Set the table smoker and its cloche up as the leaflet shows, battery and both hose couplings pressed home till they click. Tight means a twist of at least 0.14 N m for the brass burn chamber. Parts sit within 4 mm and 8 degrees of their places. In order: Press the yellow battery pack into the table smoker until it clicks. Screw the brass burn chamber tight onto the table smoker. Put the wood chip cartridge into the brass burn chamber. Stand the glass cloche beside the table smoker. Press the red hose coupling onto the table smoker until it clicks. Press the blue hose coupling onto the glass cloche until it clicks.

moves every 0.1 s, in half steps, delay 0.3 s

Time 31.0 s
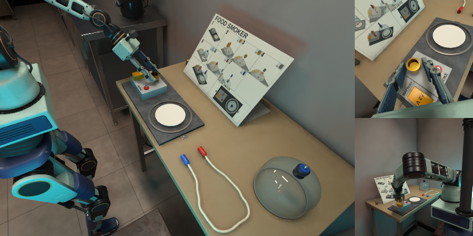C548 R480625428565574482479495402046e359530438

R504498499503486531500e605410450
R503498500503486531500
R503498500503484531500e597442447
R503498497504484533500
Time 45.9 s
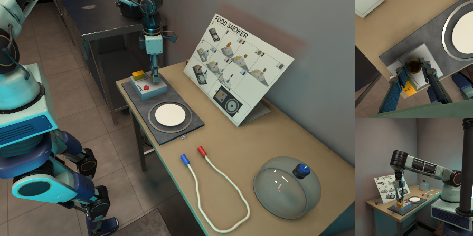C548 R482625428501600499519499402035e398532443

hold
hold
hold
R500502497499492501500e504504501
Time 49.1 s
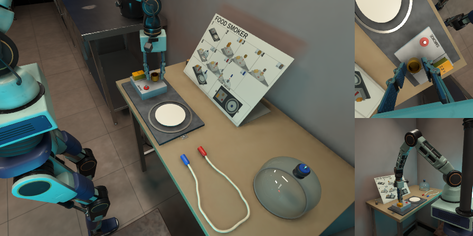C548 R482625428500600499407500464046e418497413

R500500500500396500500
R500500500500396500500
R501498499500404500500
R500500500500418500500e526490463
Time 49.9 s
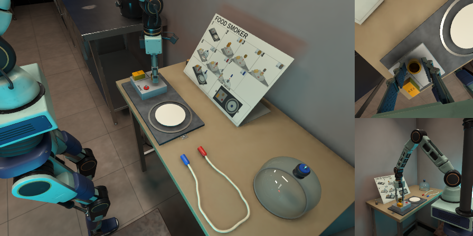C548 R482625428501600500518499402046e427492399

R500500500500502500478
hold
R500500500
hold
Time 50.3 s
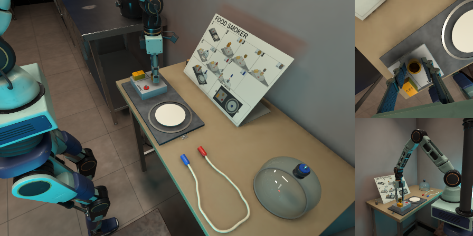C548 R482625428501600500519499402044e427492399

hold
hold
R500500500500506500500e506500494
R500500500500536500500e504500493
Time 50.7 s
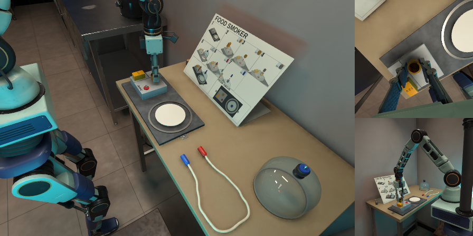C548 R482625428501600500519499402034e427492399

R500500500500568500500
R500502500500588500500
R499502501500602500500
R499502501500606500500
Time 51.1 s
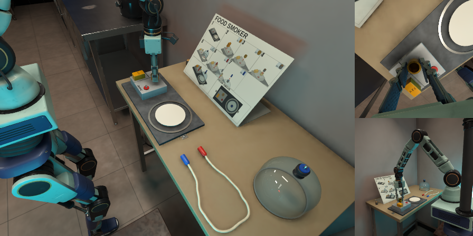C548 R482625428501600499493499400034e427492399

R500502503501604499500e479508532
R500502503501604499500
R500502503500606500500
R501502504501604499500
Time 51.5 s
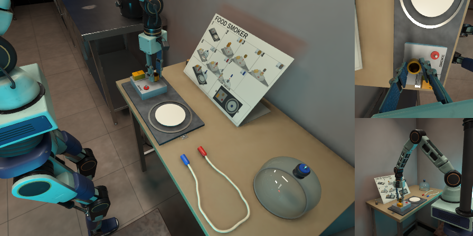C548 R482625427500600499425499434034e423494405

R501502504501604499500e476516535
R501502504500606500500
R503502506499606499500
R503502506501604499500
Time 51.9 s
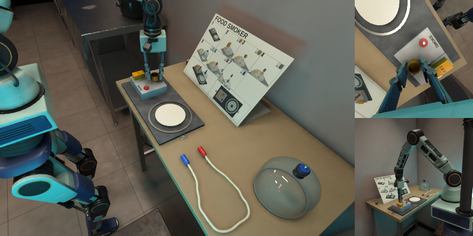C548 R482625427500600500400500508034e419496411

R504502504501604499500e477520531
R504502504500604497500
R504502504500604497500
R504502504500606497500
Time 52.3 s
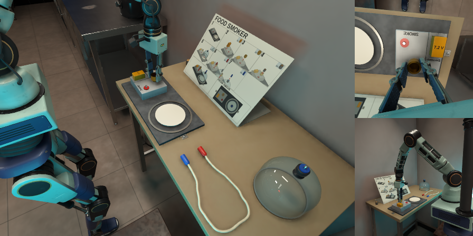C548 R481625427499600500437500577034e414500418

R506502503499604499500e479528535
R506502503500604500500
R504502501500606497500e480532534
R504502501500606497500
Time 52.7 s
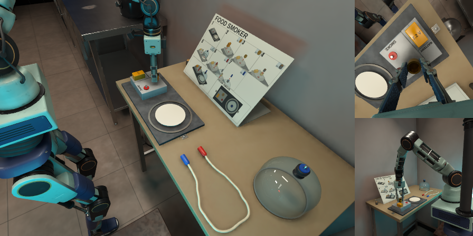C548 R481625428499600500510500599034e410505424

R503502500499604499500e481534530
R504502499499604499500
R503502500499604499500
R501502499499606499500e484538527
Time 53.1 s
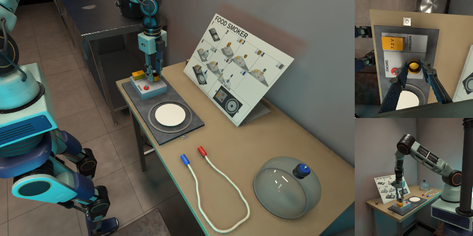C548 R481625428500600500579500561034e406512431

R501502499499604499500
R500504497499606499500
R500504497499608499500e487536521
R499504499499606499500
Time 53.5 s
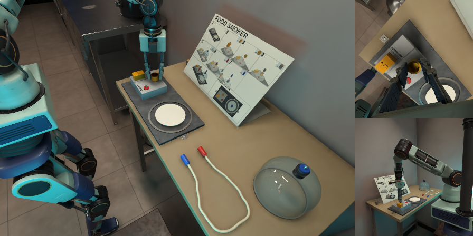C548 R482625428500600500599500487034e403518436

R499504499499604499500e487534518
R497504497499606499500e486546523
R496504499500604500500e486548523
R497504500500600500500
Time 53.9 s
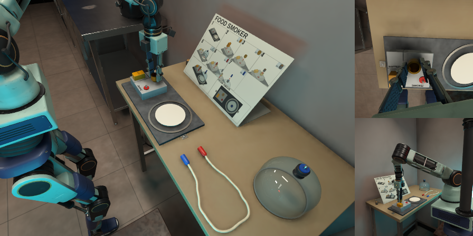C548 R482625428500600500560500420034e400525440

R499504501499584501500e491546517
R499506501499554501500e494548517
hold
R499504501500504500500
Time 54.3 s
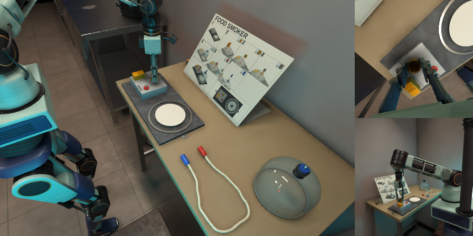C548 R482625428501600499493499400035e398534444

hold
R499504501501502501511
hold
hold
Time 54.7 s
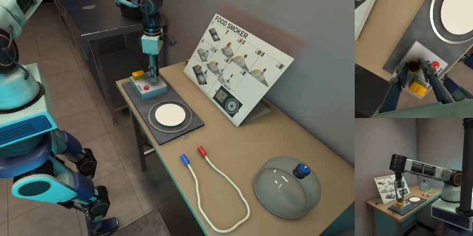C548 R482625428501600499485499401035e397537445

hold
R501498499
R501478499e496504501
R504456499499498499500e490502501
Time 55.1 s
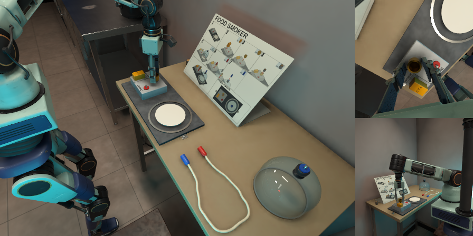C548 R482626428500600500484500401046e397537445

R518458510500494492500e490500501
R539470523502490482500e490500501
R556482532503488475500e489508503
R565490537504486470500e490514504
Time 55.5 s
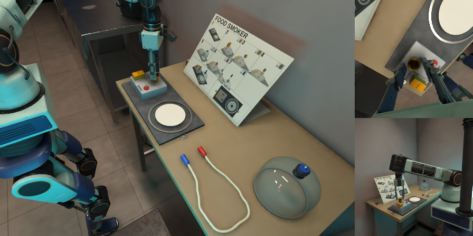C548 R484619429503600500486500401046e396537445

R566494539503484469500e489518506
R566496542503484466500e487522507
R559498546503484466500e480528508
R549502550504484468500e476526507
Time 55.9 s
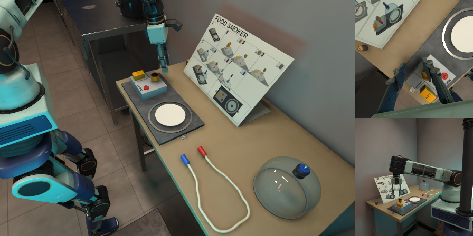C548 R497616436523597503497504400046e394540446

R539506554504484468500e467530507
R529510558504484468500e460540508
R518514564503484466500
R511518568503484466500
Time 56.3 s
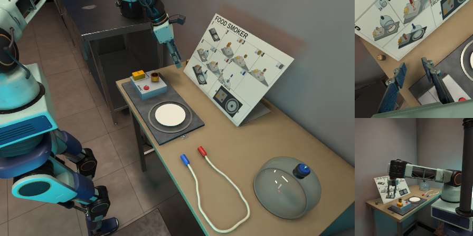C548 R508616447545589510510506401046e390546447

R505522571504484468500e449558502
R499524574504484468500e449570500
R495524572506484469500
R495520564503486472500e459572493
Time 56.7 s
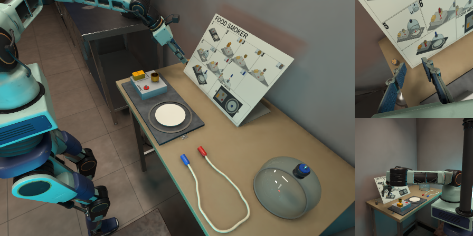C548 R512619461563575518523504403046e380556448

R498516549503488477500e472566491
R498514538503490483500e480554491
R500508520501496490500e489532494
hold
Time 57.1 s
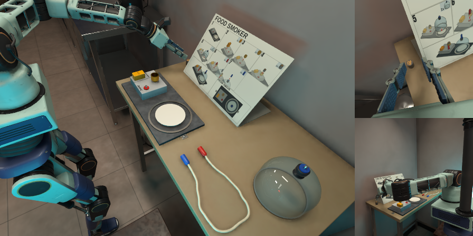C548 R511623475575561527533500406046e372571447

R499500501
hold
R501502501500500500497
R513514504501498501500
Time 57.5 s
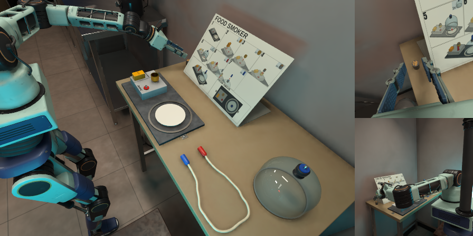C548 R511624478577557528535499406046e370575446

R525530509
R532540510
R530540510e535502505
R524532507e532496504
R518522507
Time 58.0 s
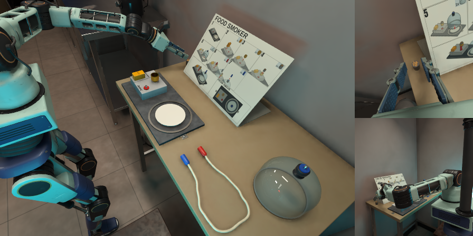C548 R515629479576558529536500407043e376578447

R510512504
hold
hold
R500500500500500500473
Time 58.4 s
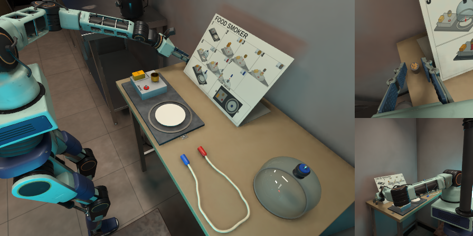C548 R519635481576558529536500407043e381577448

hold
hold
hold
hold
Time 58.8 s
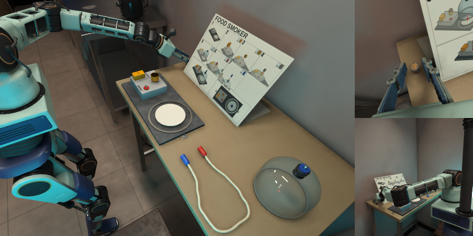C548 R520635481576557529536500407039e381578447

hold
hold
hold
R500498500
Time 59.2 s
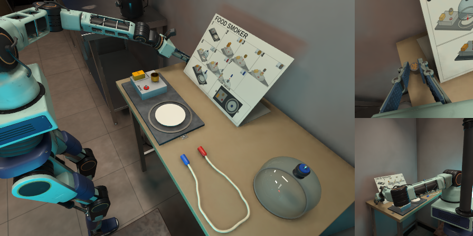C548 R520635481576558529536500407025e381578447

R500480500
R499458499
R496442496500502500500e490460504
R492436489500504500500e483456503
R482428476500508500500e473440501
R469426457500514500500
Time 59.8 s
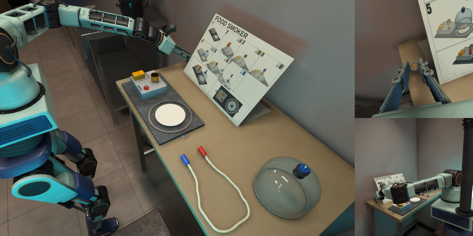C548 R519627480577557529535500406025e380572448

R457434442500518500500e446434491
R450450432500520500500e435446485
R445472425499520499500e438462483
R440488419497520500500e435474480
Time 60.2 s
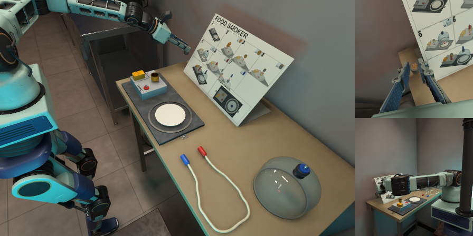C548 R513612472579557523527501404025e371559447

R438498420499520501500e435480477
R438502417499520501500e439460473
R440504416499518501500e456420467
R440506416500518500500e471390462
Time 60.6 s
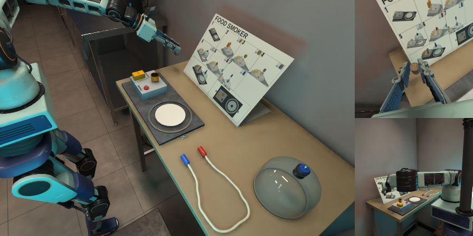C548 R500608455581557511513501401025e356553443

R441512420500518500500e486384457
R447516429499518501500e499402462
R458516443499514501500e502430470
R468514456499510501500
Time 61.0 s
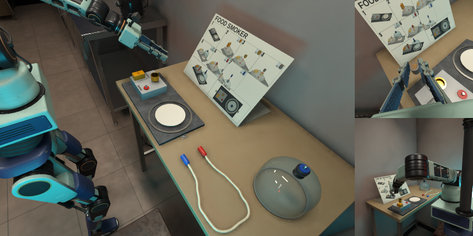C548 R486609437582557501501501400025e348535435

R482512473
hold
R501502499500502500500
hold
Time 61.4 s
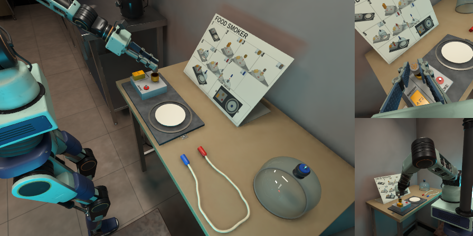C548 R479612428582557495493501400025e347527431

hold
R499502499
R500506497
R500510497
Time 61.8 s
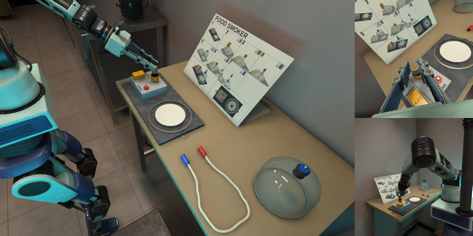C548 R479612428582557494492501400025e348526431

R500510500
R500510500
R500510500499500501500
R500512500
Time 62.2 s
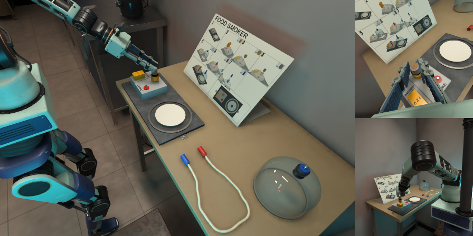C548 R479614427582557494493501400025e346530432

R500514500
R500514500
R499514501
R500512500e499514504
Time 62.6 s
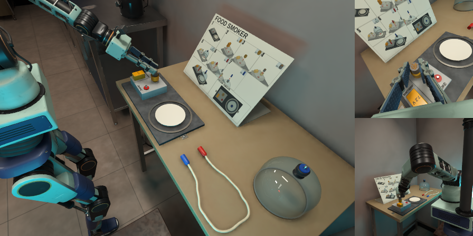C548 R479617427581558494493500400025e346533433

R500510500e501508504
Re501502501
hold
hold
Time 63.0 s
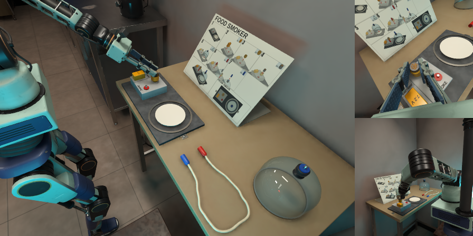C548 R479619427582558494493500400025e346536434

hold
R500500500500500500535
hold
hold
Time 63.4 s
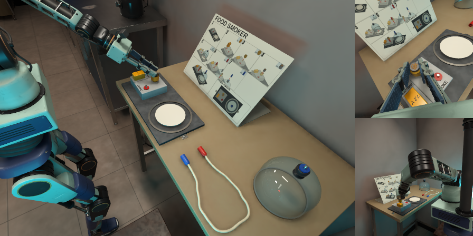C548 R479619427581558494493500400025e346536434

hold
hold
hold
R497498500
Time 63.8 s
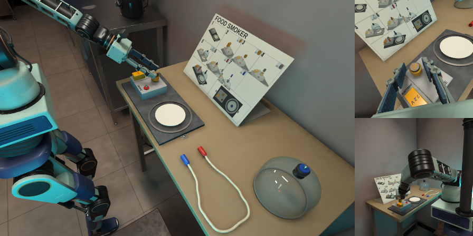C548 R479619427581558494493500400060e346536434

R484480501
R476460501
R503442494501504499500
R540430486500506500500
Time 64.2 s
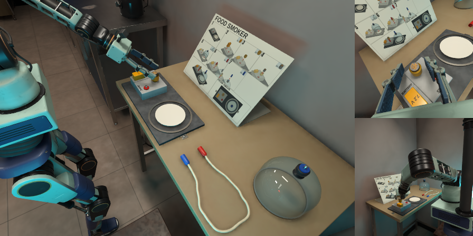C548 R478618427581558494493500400060e345533432

R564426482500508500500e586396471
R575420479499508499500e592404463
R578422474499508499500e594412453
R578426468501508499500e588426447
